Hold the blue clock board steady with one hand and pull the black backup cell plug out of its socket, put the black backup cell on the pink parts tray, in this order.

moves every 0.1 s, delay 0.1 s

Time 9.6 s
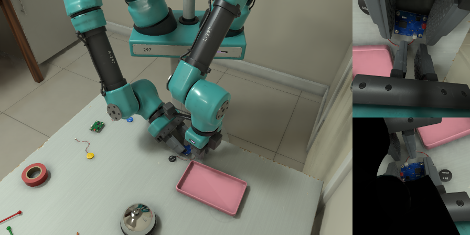C546 R506663377567547442435500424039 L516665374495600505566500576016

L499505501
L499504501
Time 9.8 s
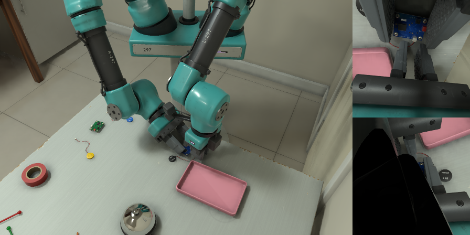C546 R506663377567547442435500424039 L515666374495600505566500576016

L499503500
L499501500
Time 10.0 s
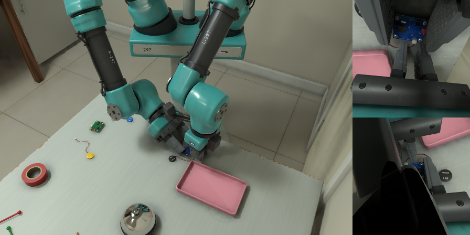C546 R506663377567547442435500424039 L515667374495600505566500576016

L499500501
L499500501
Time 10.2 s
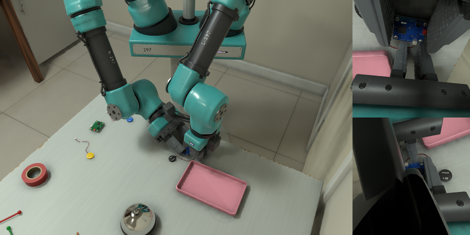C546 R506663377567547442435500424039 L515667374495600505566500576016

L499500501
L499500501
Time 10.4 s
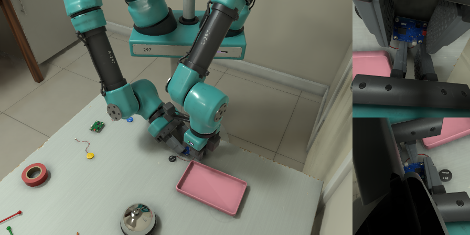C546 R506663377567547443435500424039 L515667374495600505566500576016

L499500501
R500500500 L500500500
hold
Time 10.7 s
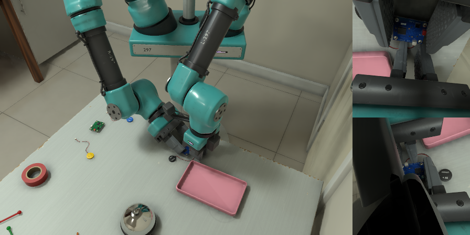C546 R506663377567547442435500424039 L515667375495600505566500576016

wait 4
L500500500500500500484
hold
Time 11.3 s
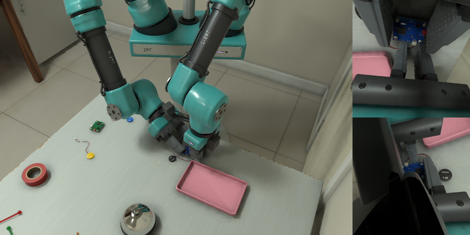C546 R506663377567547442435500424039 L515667375495600505566500576014

hold
hold
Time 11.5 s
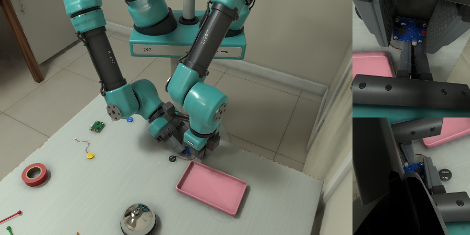C546 R506663377567547442435500424039 L515667375495600505566500576003

hold
hold
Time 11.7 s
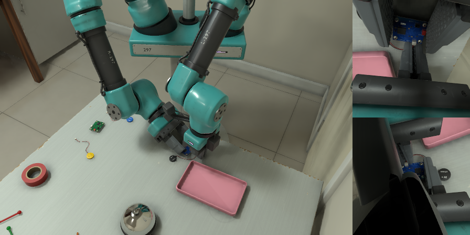C546 R506663377567547442435500424039 L515667375495600505566500576003

hold
hold
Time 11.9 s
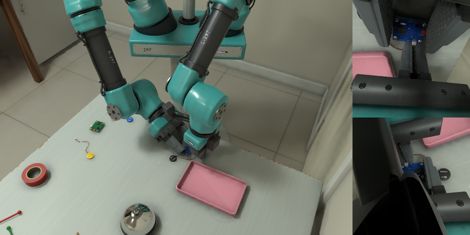C546 R506663377567547442435500424039 L515667375495600505566500576003

hold
L500500499
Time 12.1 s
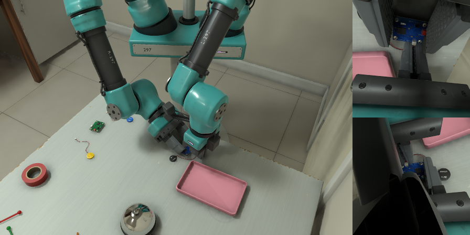C546 R506663377567547442435500424039 L515667375495600505566500575003

L501500499
L502500498
L503500497
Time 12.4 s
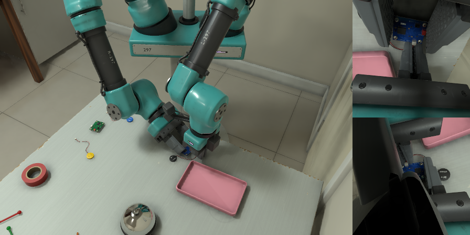C546 R506663377567547442435500424039 L515667374495600505566500575003

L503500497
L504500497
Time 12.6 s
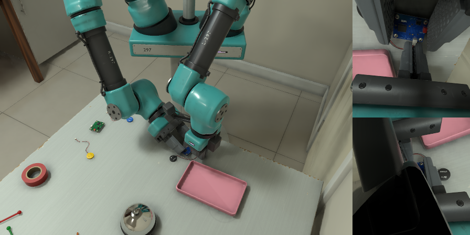C546 R506663377567547442435500424039 L516667374495600505566500576003

L504500497
L504500497
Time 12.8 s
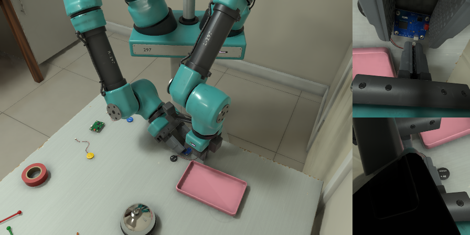C546 R506663377567547442435500424039 L517667373495600505566500576003

L503501498
L502501499
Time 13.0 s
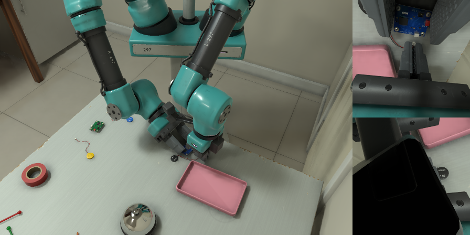C546 R506663377567547442435500424039 L517667372495600505566500576003

hold
hold
